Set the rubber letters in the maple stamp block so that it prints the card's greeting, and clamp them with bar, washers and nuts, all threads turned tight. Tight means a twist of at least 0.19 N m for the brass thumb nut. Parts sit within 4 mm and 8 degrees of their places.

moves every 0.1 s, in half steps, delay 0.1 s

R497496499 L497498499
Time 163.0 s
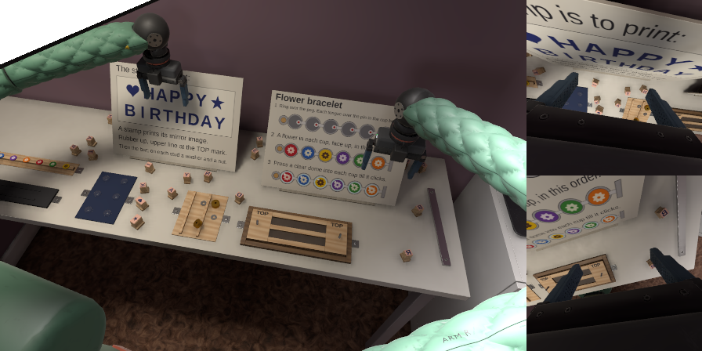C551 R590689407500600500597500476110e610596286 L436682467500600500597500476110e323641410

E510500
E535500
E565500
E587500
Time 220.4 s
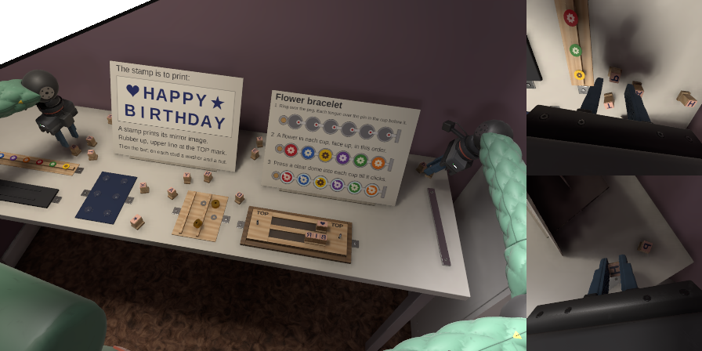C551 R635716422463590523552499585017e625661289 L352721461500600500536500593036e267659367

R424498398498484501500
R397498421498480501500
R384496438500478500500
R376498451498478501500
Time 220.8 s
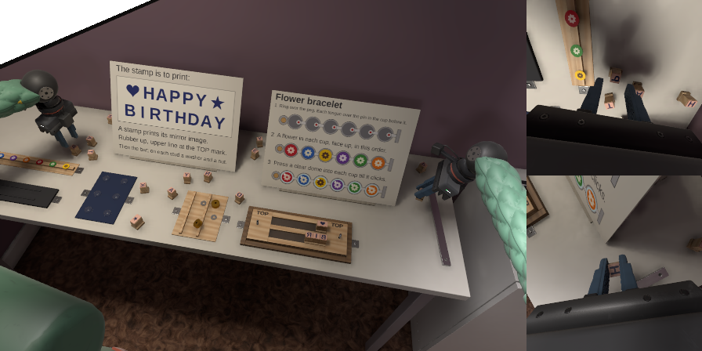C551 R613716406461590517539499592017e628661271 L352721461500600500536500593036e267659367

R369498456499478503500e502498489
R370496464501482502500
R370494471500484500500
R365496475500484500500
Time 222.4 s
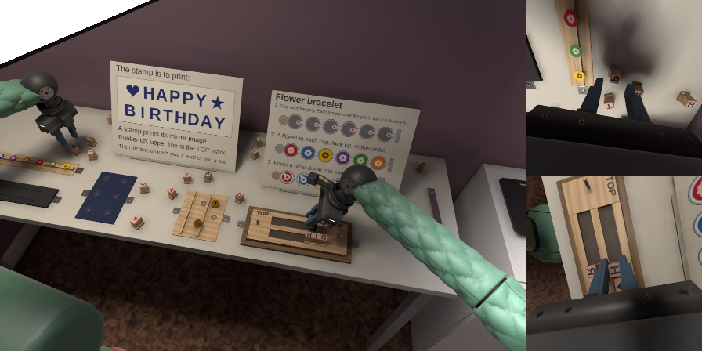C551 R541724389457590508518500598017e628663276 L352721461500600500536500593036e267659367

hold
hold
hold
R503502497
R506508498
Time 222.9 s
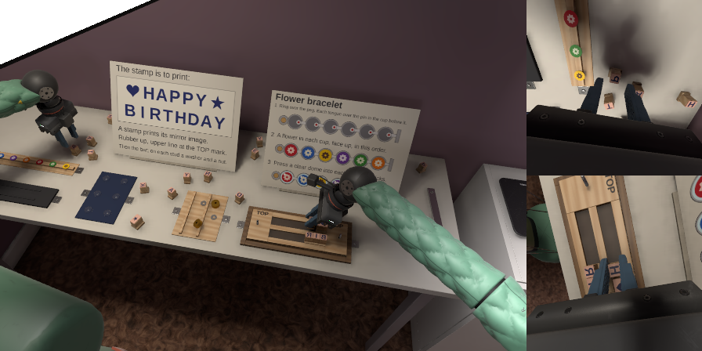C551 R541725389457590508518500598017e628663276 L352721461500600500536500593036e267659367

R506510498
R501510497
R501508497
R504504499
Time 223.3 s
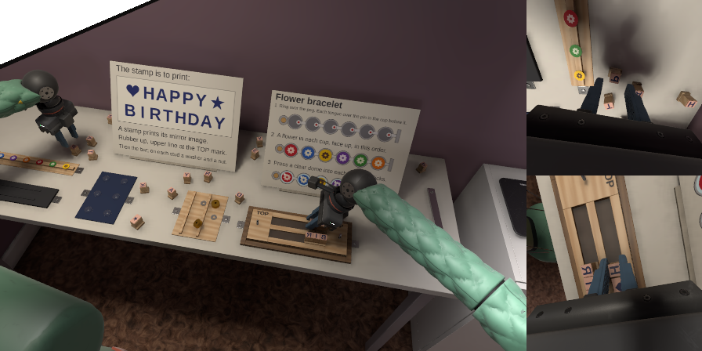C551 R542727389457590508518500598017e628664276 L352721461500600500536500593036e267659367

R504500499
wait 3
R502498499
hold
R502500499
hold
hold
R499498498
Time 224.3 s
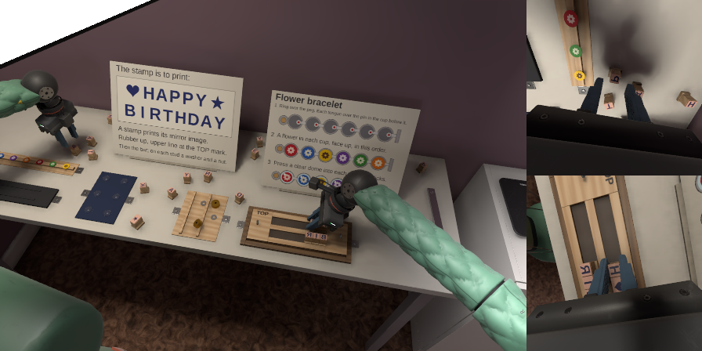C551 R542728389457590508518500598017e628664275 L352721461500600500536500593036e267659367

hold
hold
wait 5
R499498498500500500519
hold
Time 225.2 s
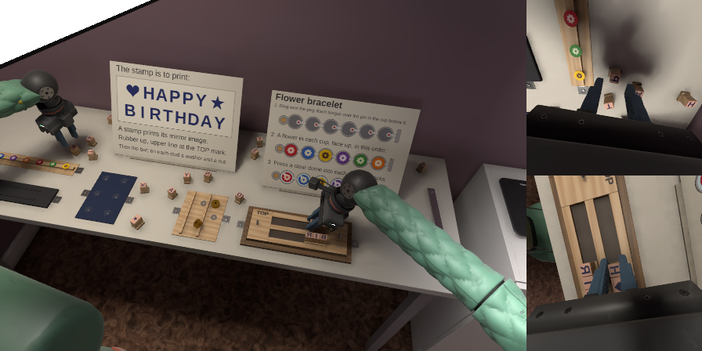C551 R542728389457590508518500598018e628664276 L352721461500600500536500593036e267659367

hold
hold
R501494497
R501482497
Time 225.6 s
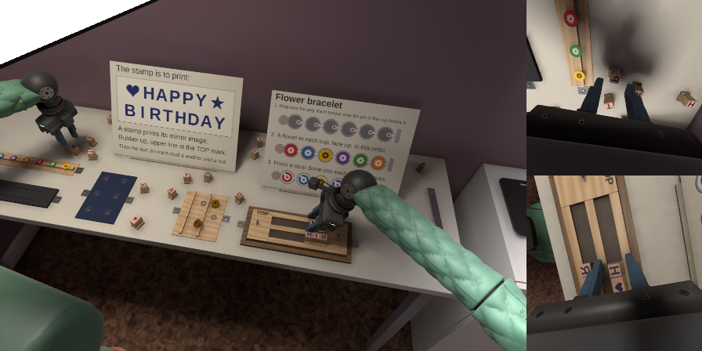C551 R542728389457590508518500598036e628664275 L352721461500600500536500593036e267659367

R501472497
R497464499
R490464502
R470476507497502499500
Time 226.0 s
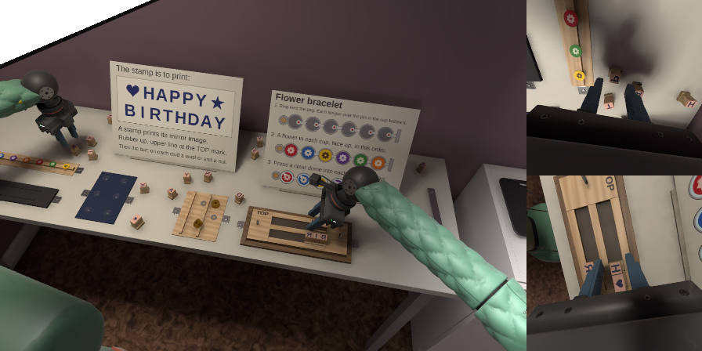C551 R542722390457590508518500598036e628663276 L352721461500600500536500593036e267659367

R447490513497506497500
R422496520495508493500e485496582
R405498526495510491500e476492604
R393498528494512489500e464492624
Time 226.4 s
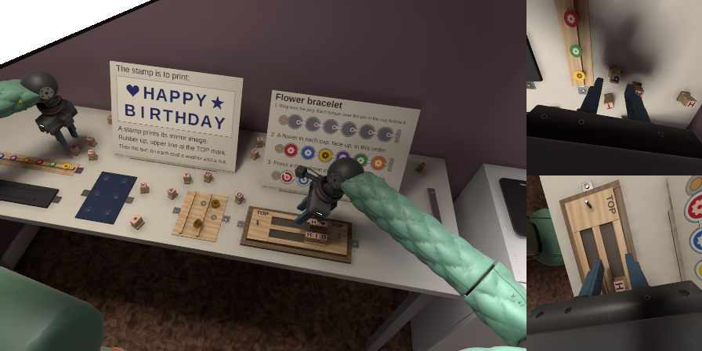C551 R526720394462592507524503597036e625662291 L352721461500600500536500593036e267659367

R387498528493516488500e456492631
R387498528493516486500e446488637
R389500528493516486500e436486638
R389498530493516486500e430486634
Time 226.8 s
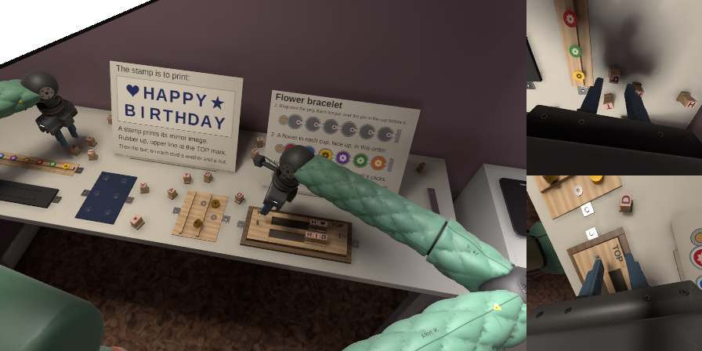C551 R504721400471596505534505594036e614658319 L352721461500600500536500593036e267659367

R389496528495516487500e418486632
R387498529495516485500e408484632
R389498528495516485500e402480623
R387498529495516485500
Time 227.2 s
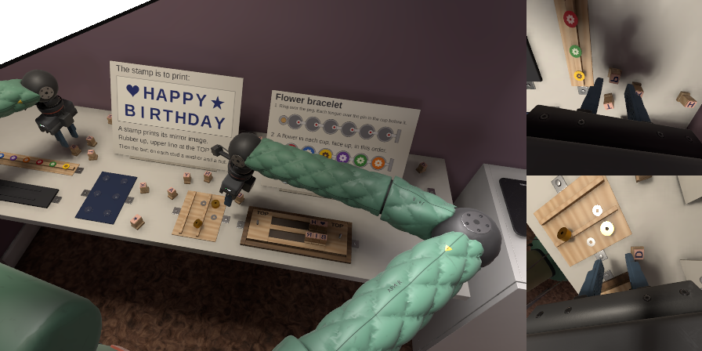C551 R480721407482598503546505589036e596654346 L352721461500600500536500593036e267660367

R389494530496516484500
R389496528497514486500
R393498526498512488500e384486589
R405498524498510490500
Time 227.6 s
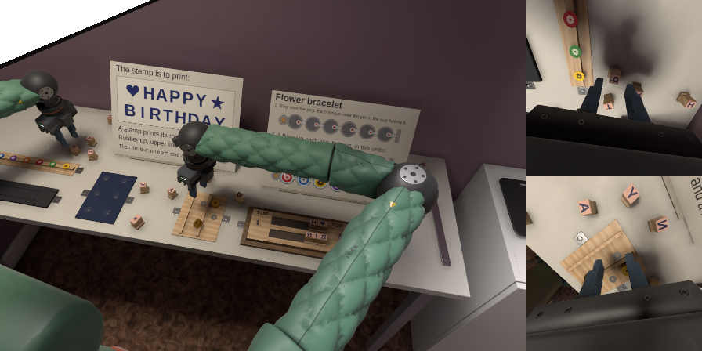C551 R455721414494600501556502583036e571649368 L352721461500600500536500593036e267660367

R421496518499508492500
R447500511498504494500
R469500507499502498500
R488500502
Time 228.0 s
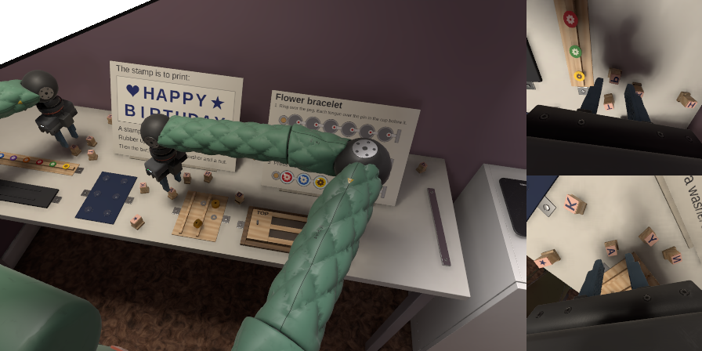C551 R440721418500600500560500580036e557649376 L352721461500600500536500593036e267660367

hold
hold
hold
R501506497
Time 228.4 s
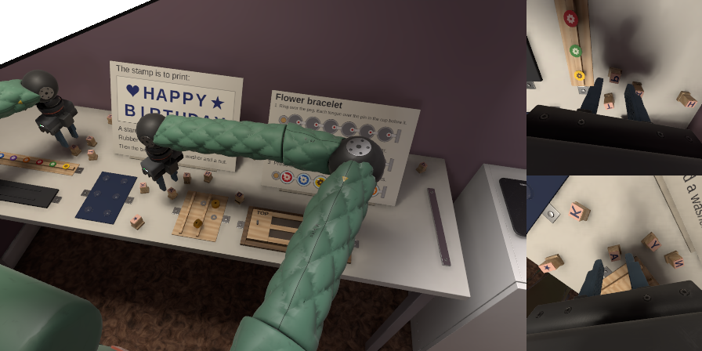C551 R439721419500600500560500580036e557649377 L352721461500600500536500593036e267660367

R501518497
R503534497e492524507
R503544497e492528507
R503538497e491522505
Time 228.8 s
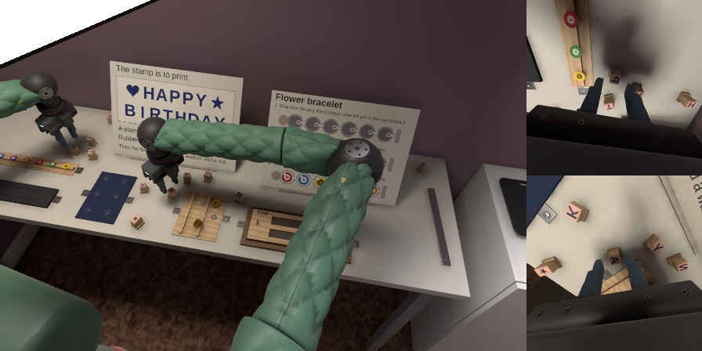C551 R439727419500600500560500580036e557652377 L352721461500600500536500593036e267658367

R503526497e493526505
R500508500e491516505
hold
hold
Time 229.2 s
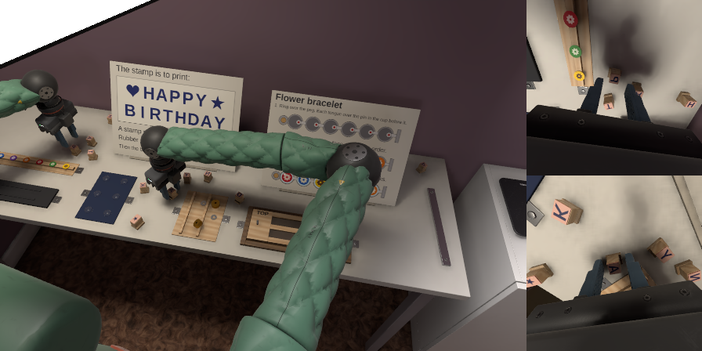C551 R439732419500600500560500580036e556654377 L352721461500600500536500593036e267659367

R501496497500500500464
hold
hold
hold
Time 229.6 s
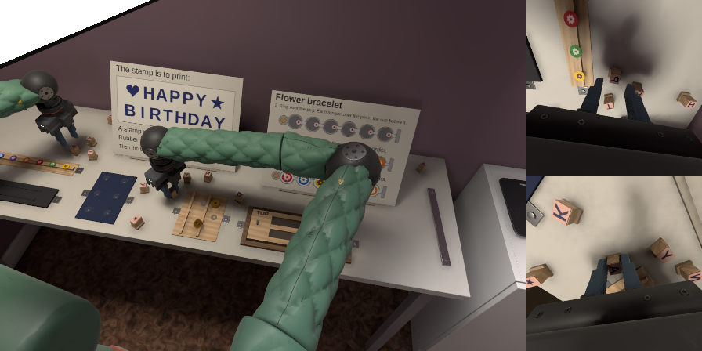C551 R439732419500600500560500580017e556654377 L352721461500600500536500593036e267659367

hold
hold
R501482497
R501466497
R503444497
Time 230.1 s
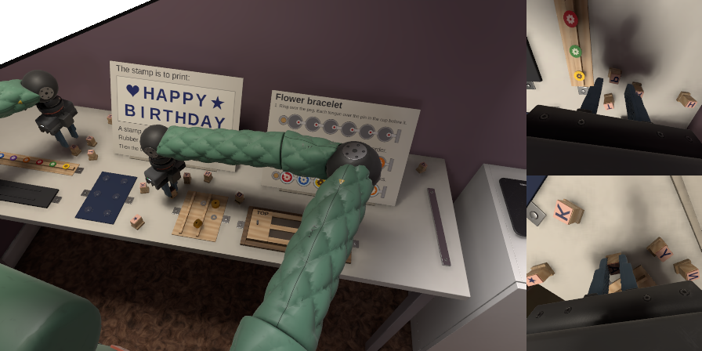C551 R439729419500600500560500580017e557652377 L352721461500600500536500593036e267659367

R507430495
R523442492500498500500
R544464486500496500500e531482480
R575482479500494500500
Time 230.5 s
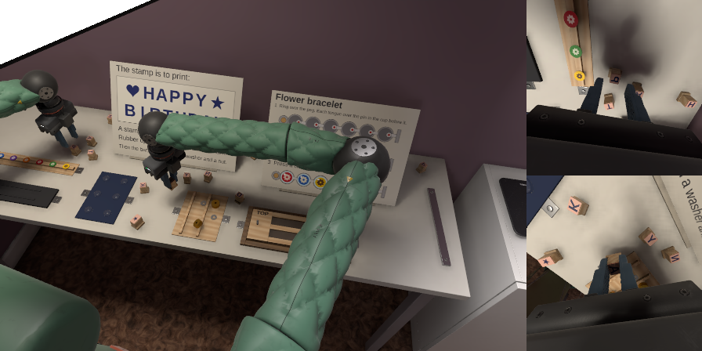C551 R444718417500600500559500581017e562646374 L352721461500600500536500593036e267659367

R598492471500490500500
R614498467500488500500
R621498464500486500500e588506432
R625498463499482498500e593502421
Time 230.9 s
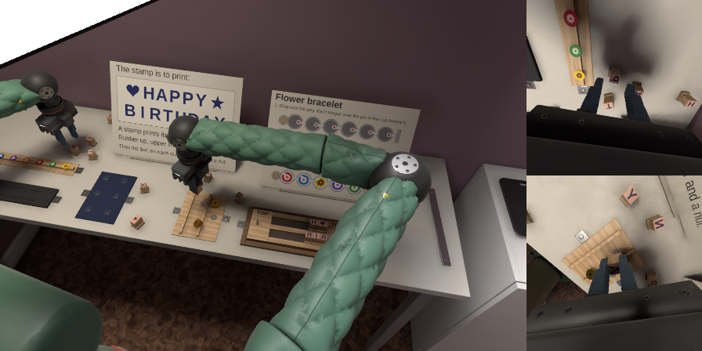C551 R467717411499600500552500586017e582646359 L352721461500600500536500593036e267659367

R620498462499480498500e584508420
R621500464500478500500e583512412
R623498464500476500500e579510407
R625498463500478500500e573514403
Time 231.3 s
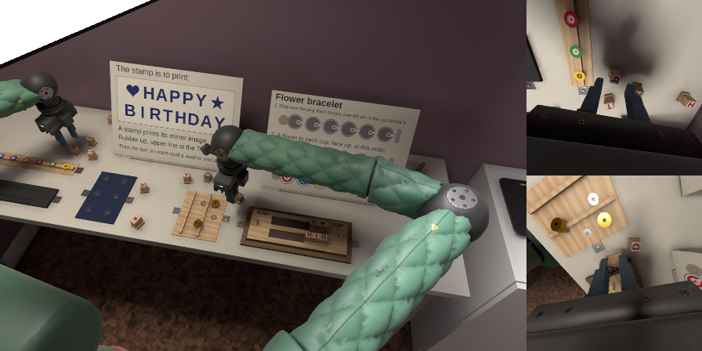C551 R494717403500600500536500593017e602647338 L352721461500600500536500593036e267659367

R623498464499480498500e568510401
R623498464499482498500e561512399
R623496464500484500500e557514394
R611498466500488500500e546514404
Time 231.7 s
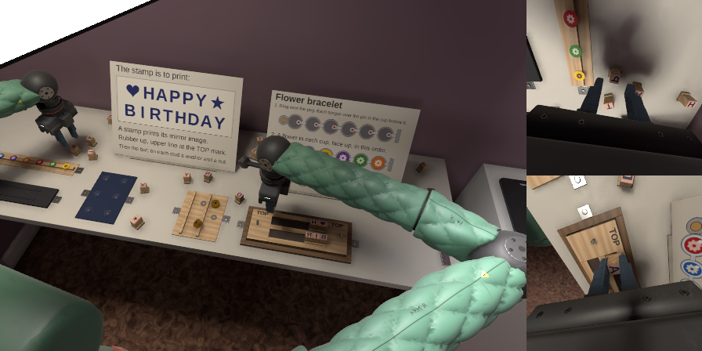C551 R520717395499600500523500597017e617649313 L352721461500600500536500593036e267659367

R600500470499490498500e536508417
R575502479499494498500
R548506487500496500500
R524522491
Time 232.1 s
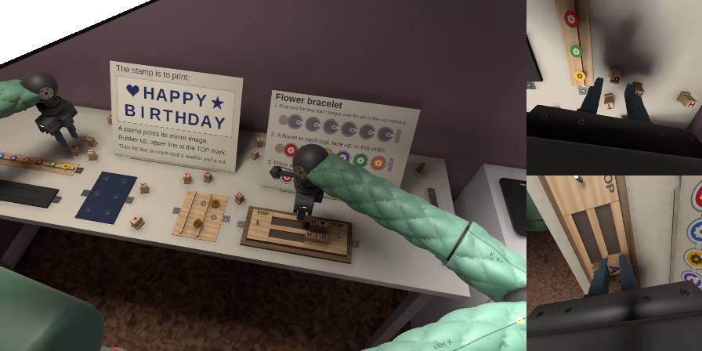C551 R537718390500600500518500598017e623651298 L352721461500600500536500593036e267659367

R509536495
R501534497
R499524498
R499512498
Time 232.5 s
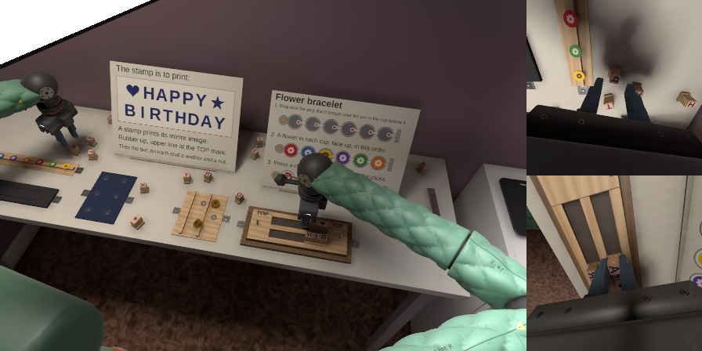C551 R538726390500600500518500598017e623654297 L352721461500600500536500593036e267659367

hold
hold
hold
R506500498
R510504498
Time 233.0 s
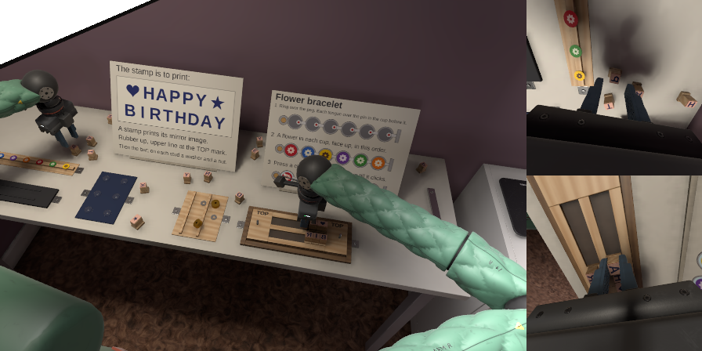C551 R538726390500600500518500598017e623655297 L352721461500600500536500593036e267659367

R510508498
R506510498
R501508497
R504508499
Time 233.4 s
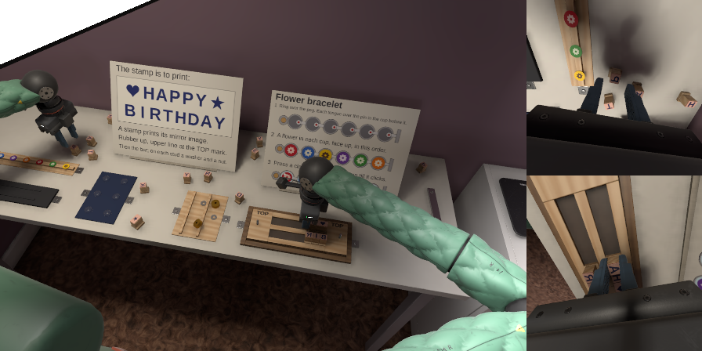C551 R539728390500600500518500598017e623655296 L352721461500600500536500593036e267659367

hold
R502500499
hold
hold
R501498497500500500519
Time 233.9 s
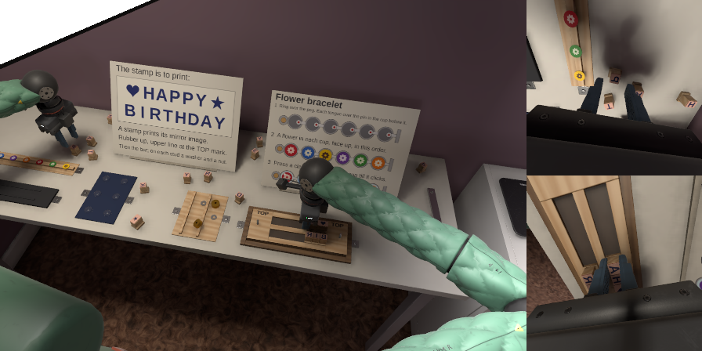C551 R540728390500600500518500598017e623656296 L352721461500600500536500593036e267659367

hold
hold
R501498497
R501496497
R501484497
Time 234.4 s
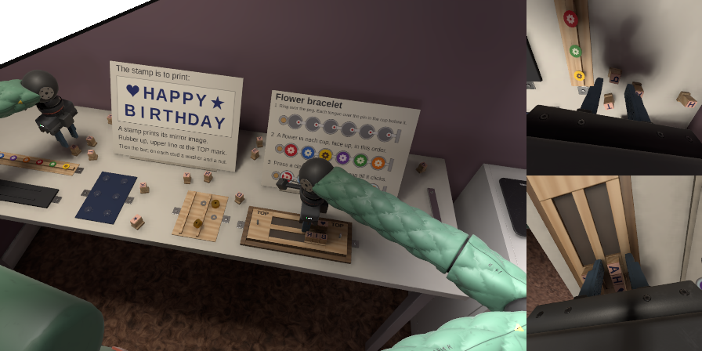C551 R540728390500600500518500598036e623656296 L352721461500600500536500593036e267659367

R502470499
R506462500e498486505
R513462502500502500500e500484500
R537476503500506500500e505492485
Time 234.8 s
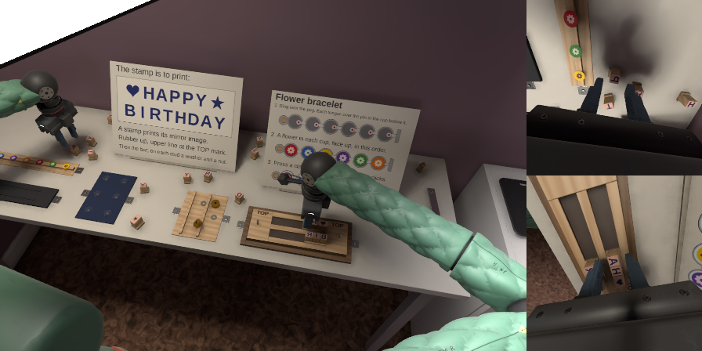C551 R541722390500600500518500598036e623653295 L352721461500600500536500593036e267659367

R564492506500508500500e506504476
R595498510500512500500e510506462
R616500509500516500500e511506454
R626498507502520499500
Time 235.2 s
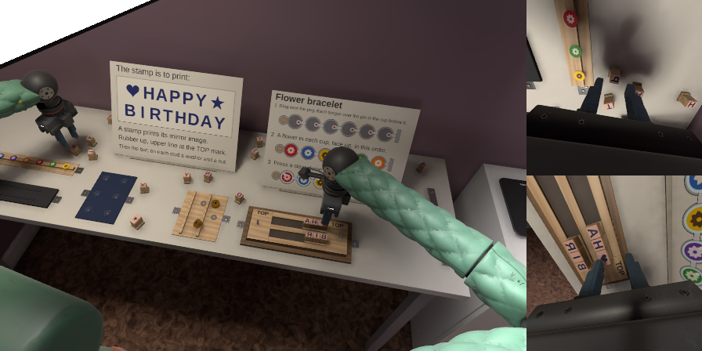C551 R560721393500600500527500596036e626653285 L352721461500600500536500593036e267660367

R628498507502522499500
R628498507500526500500
R628498507500532500500e504502475
R627498511500534500500e503500484
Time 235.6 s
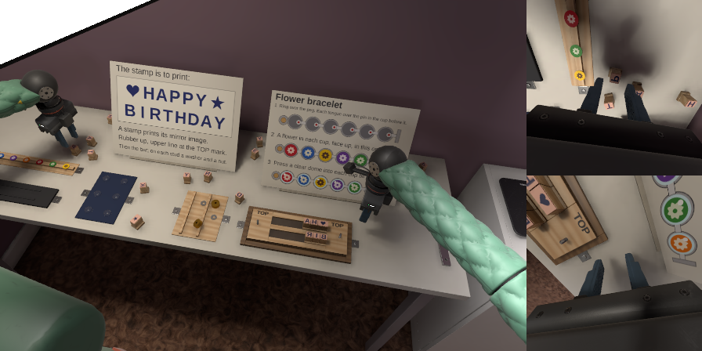C551 R588721394499600500546501589036e628655274 L352721461500600500536500593036e267659367

R628498517501534497500e501498496
R624500525501534497500
R622496536499534498500
R613496553500534500500
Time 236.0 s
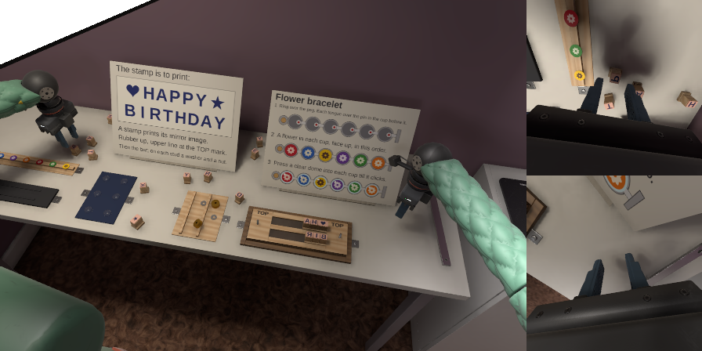C551 R616721400499600500567501575036e628655274 L352721461500600500536500593036e267659367

R606496568502534499500
R588496585501530497500e481496599
R572496599501526497500e472490621
R553494615501524497500
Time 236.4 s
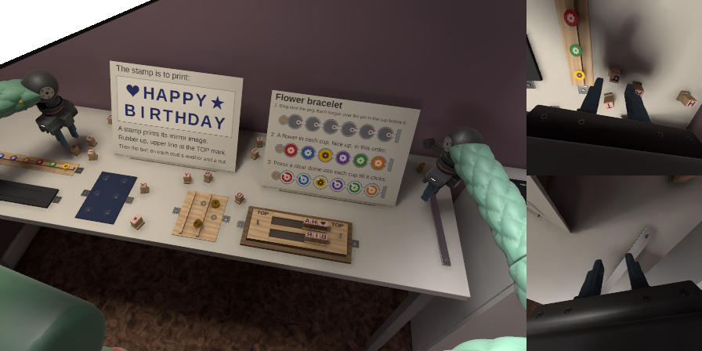C551 R637721417499600500582501557036e625654291 L352721461500600500536500593036e267659367

R536496621501522497500
R515496612501516497500
R505496600501512497500e442508632
R499498573e449504600
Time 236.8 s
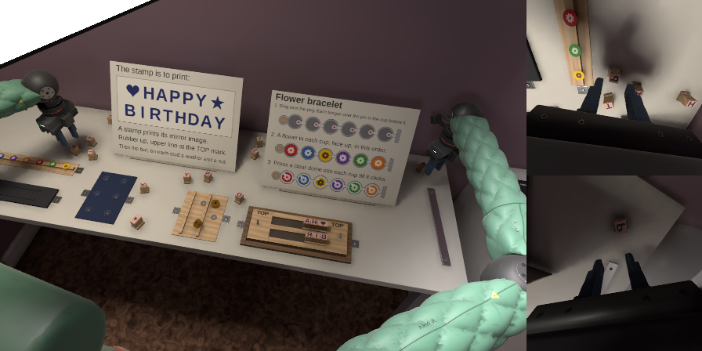C551 R643721441499600500589501546036e615655317 L352721461500600500536500593036e267659367

R496498546502504499500
R496500518
R496498506
hold
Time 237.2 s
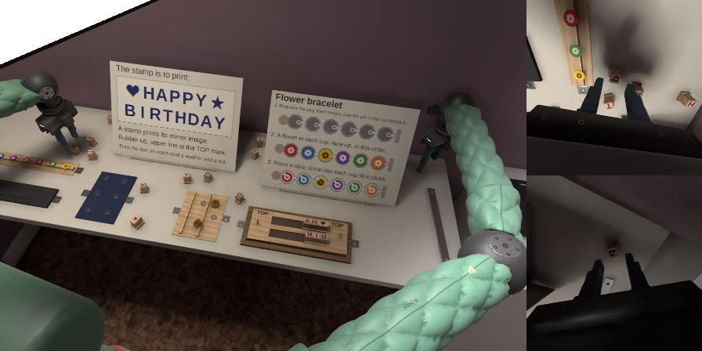C551 R643722447499600500590500544036e612655323 L352721461500600500536500593036e267659367

hold
hold
hold
R499506498
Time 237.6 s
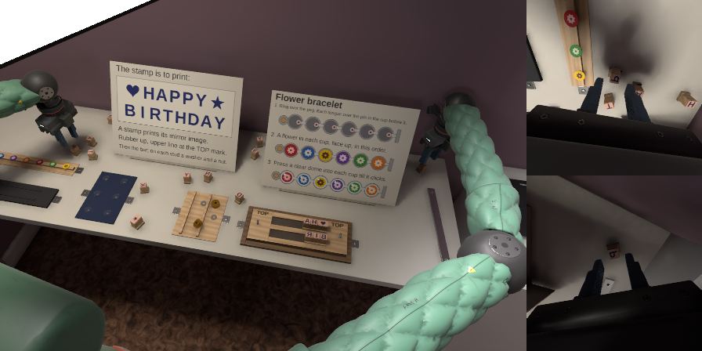C551 R642722447499600501590500544036e612655324 L352721461500600500536500593036e267659367

R499518498
R499532498
R499540498
R497536499500498500500
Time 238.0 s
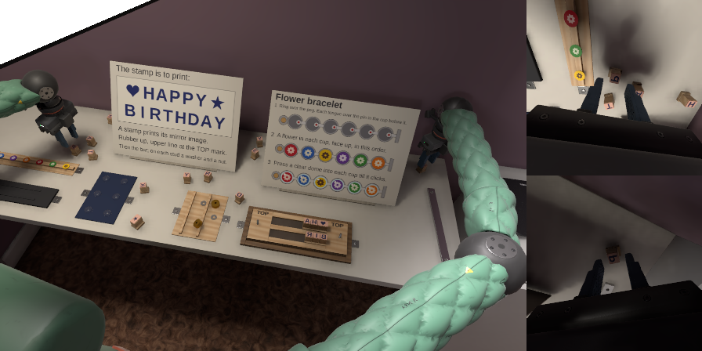C551 R642729447499600500590500544036e611658324 L352721461500600500536500593036e267659367

R497524499
hold
R499498496
R499496496500500500464
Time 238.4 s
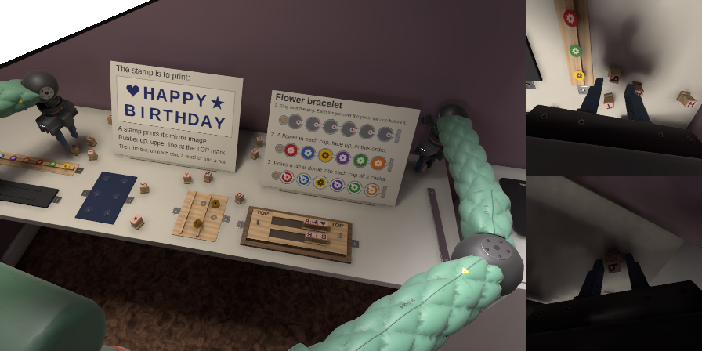C551 R642732447499600500589500545036e611660324 L352721461500600500536500593036e267659367

hold
hold
hold
hold
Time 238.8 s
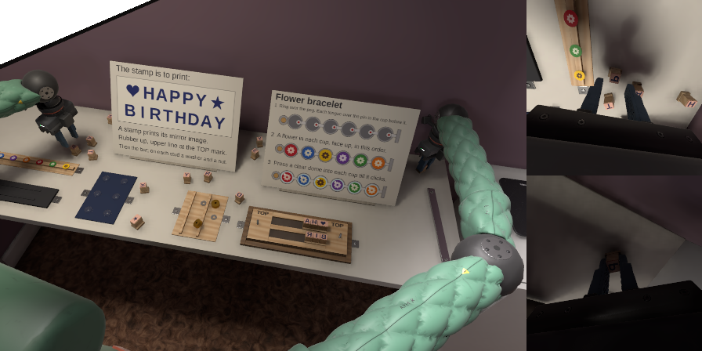C551 R642732447499600500589501545017e611660324 L352721461500600500536500593036e267659367

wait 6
R499496496
hold
hold
R499496498
R499494498
R499482498
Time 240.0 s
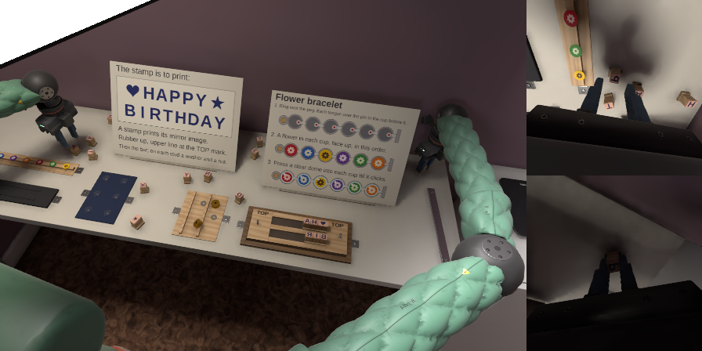C551 R642732447499600500589501545017e611660324 L352721461500600500536500593036e267659367

R499464496e488490519
R499442496e490478519
R499428492500504500500e492476514
R498442471500514500500e505482492
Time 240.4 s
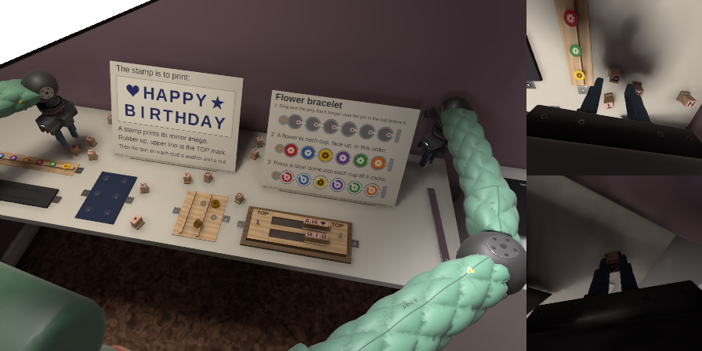C551 R642721447499600500590500544017e612655323 L352721461500600500536500593036e267659367

R493466447500526500500
R491484416500544500500
R484494393501558502500
R478498380501566502500e540502394
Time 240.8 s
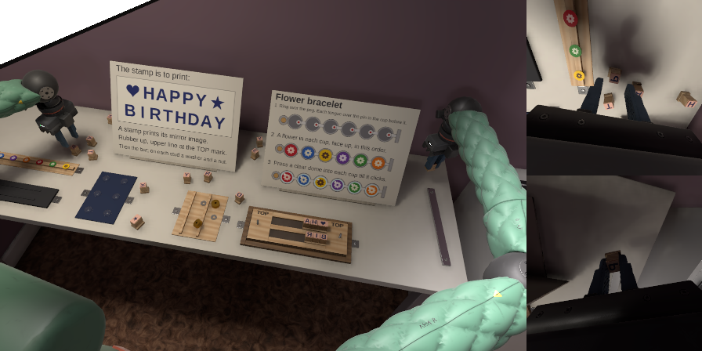C551 R639717427500600501600500508017e621653304 L352721461500600500536500593036e267659367

R469498375499572503500e534500394
R455498376499574503500e527504394
R441500379498574501500e522512396
R427498393498572501500e514508410
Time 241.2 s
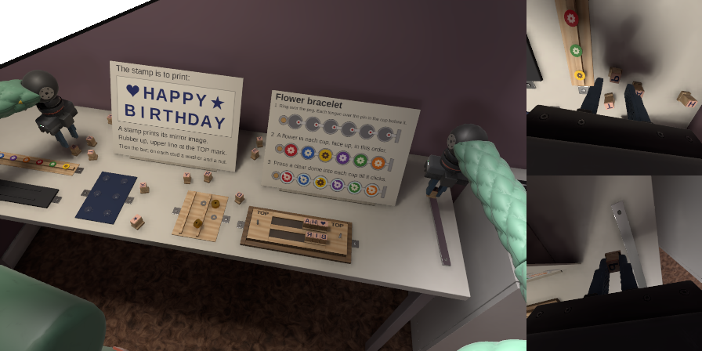C551 R630717405500600501592500462017e627653277 L352721461500600500536500593036e267659367

R413498402499574503500
R398498418499576503500
R383498436499576503500
R372498459499574503500
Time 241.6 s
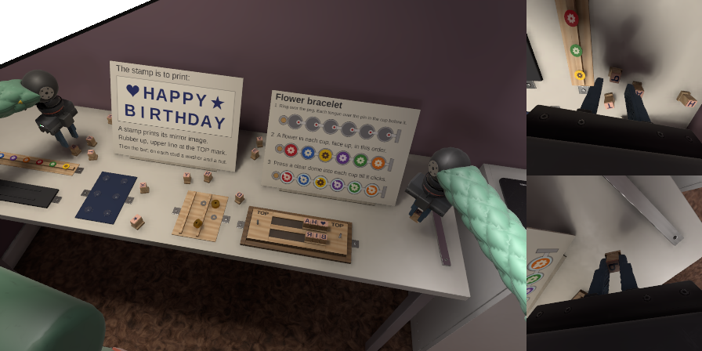C551 R609717387500600501557501418017e629655261 L352721461500600500536500593036e267659367

R371498479498572501500e499494526
R370498494498572501500e497490550
R366498506501570502500e494486566
R366500517501560502500
